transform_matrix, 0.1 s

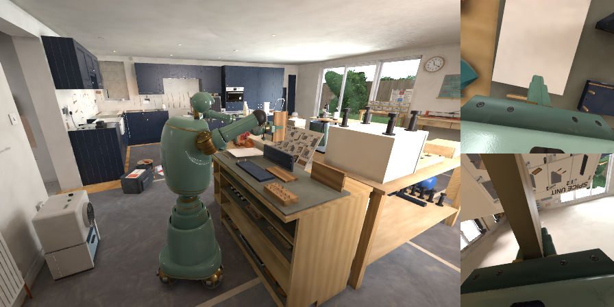R 715 -76 1155, 100 0 0, 0 100 0, 18. L 508 240 984, 26 -2 -97, 0 -100 2, 0. Base. Camera -230 -1207 1431, 40 86 -32, 90 -43 -1
right matrix: 0.001 -0.001 1.000 0.715 -0.003 1.000 0.001 -0.076 -1.000 -0.003 0.001 1.155; gripper: 0.018
left matrix: 0.967 -0.003 0.256 0.508 0.002 -1.000 -0.018 0.240 0.256 0.018 -0.967 0.984; gripper: 0.000
base: 0.000 0.000 0.000

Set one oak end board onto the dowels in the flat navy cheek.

right matrix: 0.006 -0.001 1.000 0.712 -0.004 1.000 0.001 -0.075 -1.000 -0.004 0.006 1.158; gripper: 0.000
left matrix: 0.966 -0.003 0.260 0.505 0.003 -1.000 -0.020 0.241 0.260 0.020 -0.965 0.986
base: -0.024 0.010 0.001
